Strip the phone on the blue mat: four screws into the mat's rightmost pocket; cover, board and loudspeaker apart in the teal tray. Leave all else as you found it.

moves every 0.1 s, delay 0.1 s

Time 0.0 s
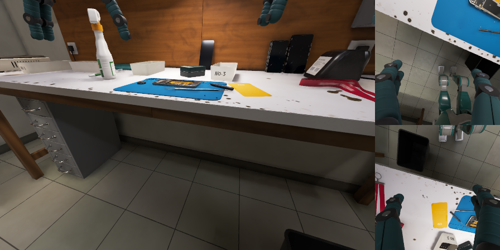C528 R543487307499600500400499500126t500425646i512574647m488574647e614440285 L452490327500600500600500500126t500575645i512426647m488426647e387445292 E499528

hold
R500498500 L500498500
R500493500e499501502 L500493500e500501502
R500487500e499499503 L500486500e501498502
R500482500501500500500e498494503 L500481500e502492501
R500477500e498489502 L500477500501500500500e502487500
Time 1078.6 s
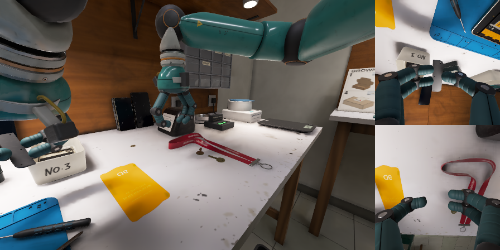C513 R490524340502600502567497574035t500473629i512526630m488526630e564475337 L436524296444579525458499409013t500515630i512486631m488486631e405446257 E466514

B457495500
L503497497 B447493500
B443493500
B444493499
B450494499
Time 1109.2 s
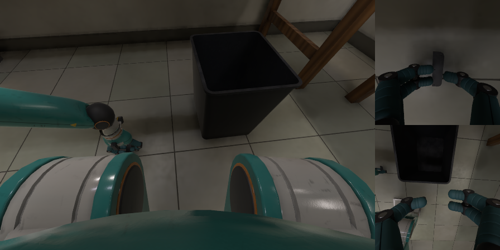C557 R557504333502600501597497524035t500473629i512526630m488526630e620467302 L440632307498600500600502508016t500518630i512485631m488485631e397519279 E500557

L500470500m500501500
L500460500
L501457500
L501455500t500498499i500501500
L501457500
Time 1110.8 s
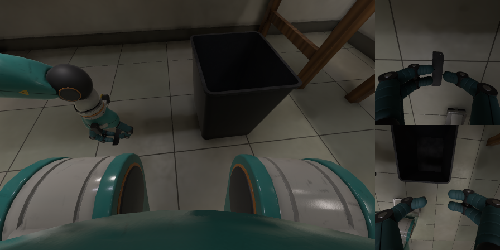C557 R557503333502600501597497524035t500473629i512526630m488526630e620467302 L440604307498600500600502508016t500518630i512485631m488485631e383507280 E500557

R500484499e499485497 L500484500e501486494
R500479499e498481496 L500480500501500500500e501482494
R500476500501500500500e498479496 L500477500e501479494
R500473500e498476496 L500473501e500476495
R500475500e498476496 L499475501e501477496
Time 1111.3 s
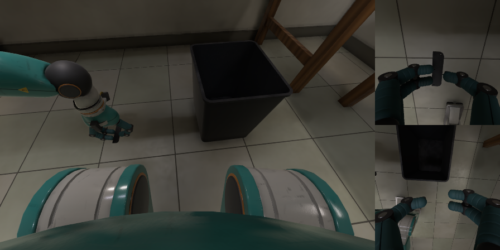C557 R557502334502600502597497523035t500473629i512526630m488526630e620468301 L440602310498600501600502507016t500518630i512485631m488485631e383508280 E500557

R500478500e498477496 L500478501e502478496
R500480500e498478495 L500480500e503479496
R500480500e498478495 L500480500e503479496
R500480500e498478495 L500481500e503479496
R500480500e498478495 L500480500e503479496
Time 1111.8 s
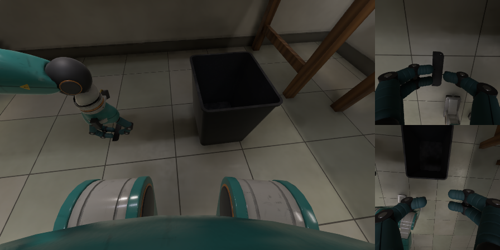C557 R562504334502600502597497523035t500473629i512526630m488526630e623470299 L445604310498600501600502507016t500518630i512485631m488485631e389510278 E500557

R500480500e498478495 L500480500e503479496
R500481500e498478495 L500481500e503479496
R500480500e498477496 L500480500e503478497
R500480500e498477496 L500480500e503478497
R500479500e498477496 L500479500e502478497
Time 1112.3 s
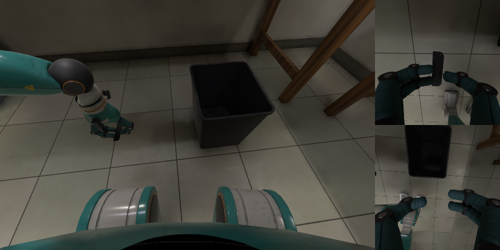C557 R559507333502600502597497524035t500473629i512526630m488526630e620471296 L443607308498600501600502508016t500518630i512485631m488485631e389512273 E500557

R500480501e498478496 L500480500e502479497
R500481501e498479496 L500481500e502480497
R500482500e499480496 L500481500e502480497
R500480500e499479497 L500479500e501479497
R500480500e499479497 L500480500e502480498
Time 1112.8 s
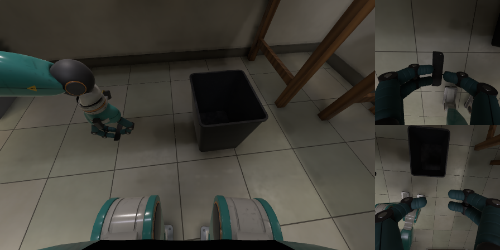C558 R558505338502600502597497524035t500473629i512526630m488526630e617468300 L441605314498600501600502508016t500518630i512485631m488485631e389509277 E500557

R500479500e499479497 L500480500e501480498
R500481500e499479498 L500481500e501480498
R500481500e499479498 L500481500e501480498
R500480500e499480498 L500480500e501480498
R500480500e499480498 L500480500e501480498
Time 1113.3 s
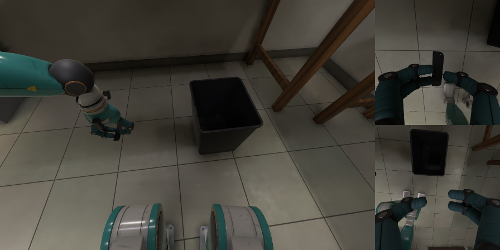C557 R560507336502600502597497524035t500473629i512526630m488526630e619470295 L443608311498600501600502508016t500518630i512485631m488485631e391512273 E500557

R500480500e499479498 L500480500e501480499
R500479501e499479499 L500480500e501480499
R500480500e499479498 L500480500e501480498
R500480500e499478498 L500479499e501479498
R500479500e499477498 L500478500e501478499
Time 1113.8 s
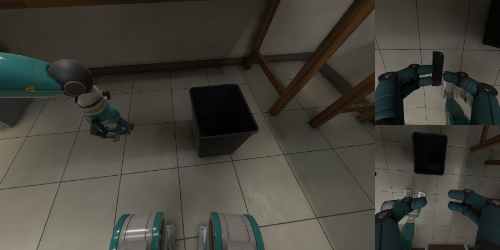C557 R558503334502600502597497525035t500473629i512526630m488526630e617466293 L442603307498600501600502509016t500518630i512485631m488485631e391508268 E500557

R500480500e499478498 L500480500e502479499
R500484500e499480497 L500484499m500502499e503481498
R500488500e499483497 L500488498e504485498
R500493500e499489498 L500493499e503490498
R500497500499500500500e499495500 L500497499499500500500
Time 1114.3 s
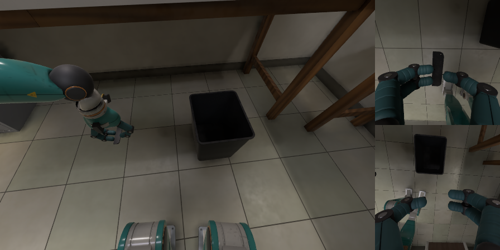C557 R558508330502600502597497523035t500473629i512526630m488526630e616468287 L441608306498600500600502507016t500518630i512485631m488485631e391511267 E500557

hold
R500499500
L500498501
hold
hold
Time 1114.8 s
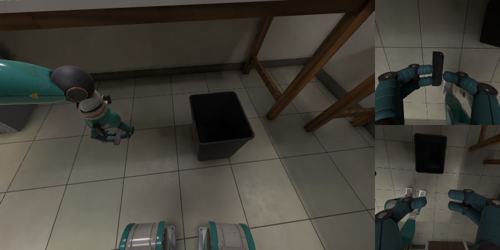C557 R558507332502600501597498524035t500473629i512526630m488526630e616466289 L441607307498600500600502507016t500518630i512485631m488485631e391509268 E500557

L501496501
L509479505t500499499
L518461510
L522452513
L523451512t500498499
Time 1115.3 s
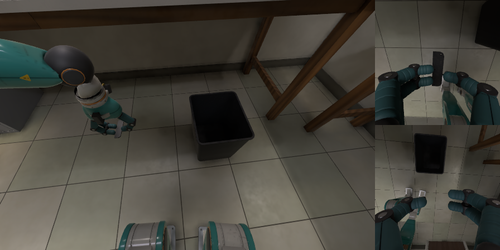C557 R558507332502600501597497524035t500473629i512526630m488526630e616466289 L446595310498600500600502507016t500518630i512486631m488485631e391506271 E500557

L523451512
L522452512
L522451512
L523451512
L523452512
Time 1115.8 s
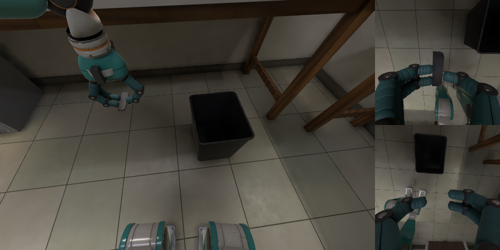C557 R558507332502600501597497523035t500473629i512526630m488526630e616466289 L458569316498600500600502507016t500518630i512486631m488485631e393499281 E500557

L523453512
L528458508
L532464504
L534467503
L535467503500499500500e528486524
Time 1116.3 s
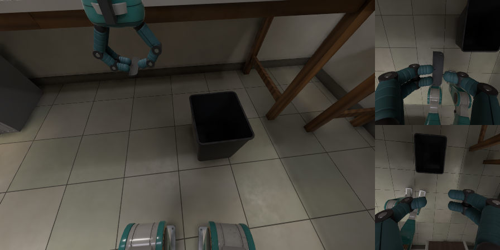C557 R558507332502600501597497524035t500473629i512526630m488526630e616466289 L473546320498600500600502507016t500518630i512486631m488485631e403493293 E500557

L535467502e526472528
L534466502e526466527
L534466503e527464524
L534467503500500499500e529469520
L534467503e530467518
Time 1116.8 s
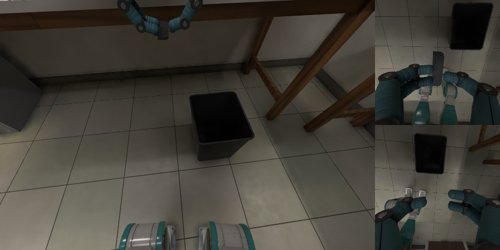C557 R558507332502600501597497524035t500473629i512526630m488526630e616466289 L492528321498600500600502508016t500518630i512486631m488485631e418479307 E500557

L534467502e532470515
L534466502500499500500e534468512
L532469502e529470508
L520480501e518480504
hold
